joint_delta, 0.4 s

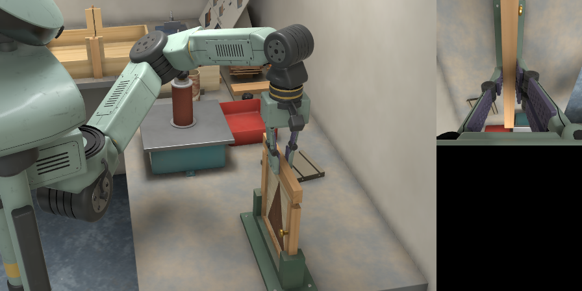R joints -41 110 65 108 62 106 34, 613 -132 246, 0 0 -100, -94 34 0, 17. Torso joints 619. Base. Camera -9 -918 889, 44 73 -52, 86 -52 0

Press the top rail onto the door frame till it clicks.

R491498517516505478503483 B500500500
